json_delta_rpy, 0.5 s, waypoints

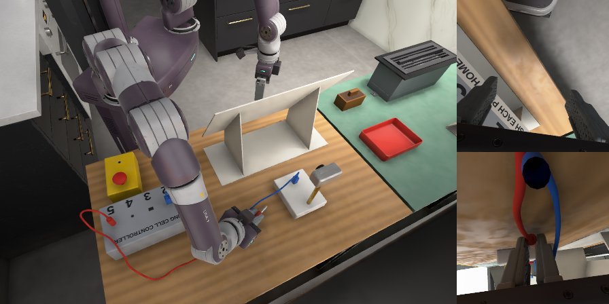R 504 -335 23, 33 70 -63, -90 44 2, 13. L 402 94 125, 0 0 -100, 0 100 0, 94. Base. Camera 512 -635 720, -18 57 -80, 95 32 1

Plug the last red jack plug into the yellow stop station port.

{"right": {"position": {"x": 44.0, "y": -79.7, "z": 44.2}, "rotation": {"roll": -7.7, "pitch": -1.2, "yaw": -4.9}, "grip": 0.00}, "left": {"position": {"x": 0.0, "y": 0.6, "z": -0.1}}}
